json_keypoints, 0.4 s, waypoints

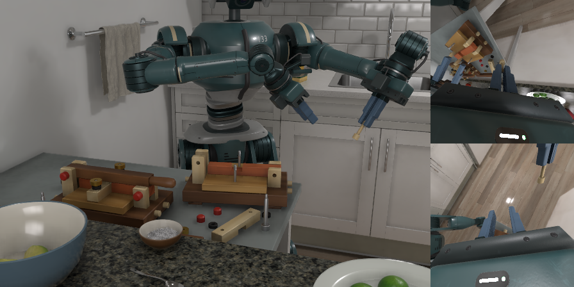R 445 68 219, -2 66 -75, 100 5 2, 30. L 546 173 225, 0 -51 -86, 93 32 -19, 6. Base. Camera 1537 -494 543, -91 26 -31, 27 96 -1
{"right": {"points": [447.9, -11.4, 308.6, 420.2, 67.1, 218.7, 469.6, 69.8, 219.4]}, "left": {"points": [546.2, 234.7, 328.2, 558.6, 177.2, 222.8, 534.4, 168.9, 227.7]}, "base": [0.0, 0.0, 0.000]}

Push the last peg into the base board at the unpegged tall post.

{"right": {"points": [486.4, 21.1, 308.6, 461.6, 117.8, 237.5, 511.1, 118.0, 237.8]}, "left": {"points": [518.3, 285.8, 320.7, 526.5, 203.0, 233.6, 508.9, 196.5, 240.5]}, "base": [0.0, -0.1, 0.000]}
